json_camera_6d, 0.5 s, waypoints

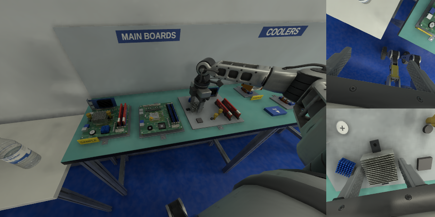R 173 -15 583, 0 74 67, 25 65 -71, 67. L -447 46 205, 0 74 68, 92 -27 29, 110. Base. Camera 407, 0 -74 -68
{"right": {"position": [0.173, -0.015, 0.583], "rotation": [0.967, -0.169, 0.189, 0.254, 0.653, -0.714], "gripper": 0.067}, "left": {"position": [-0.447, 0.046, 0.205], "rotation": [-0.395, -0.621, 0.678, 0.919, -0.267, 0.291], "gripper": 0.110}, "base": [0.000, 0.000, 0.000]}

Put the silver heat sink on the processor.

{"right": {"position": [0.164, -0.027, 0.568], "rotation": [0.967, -0.169, 0.189, 0.254, 0.653, -0.713], "gripper": 0.045}, "left": {"position": [-0.447, 0.046, 0.205], "rotation": [-0.395, -0.621, 0.678, 0.919, -0.267, 0.291], "gripper": 0.110}, "base": [0.000, 0.000, 0.000]}
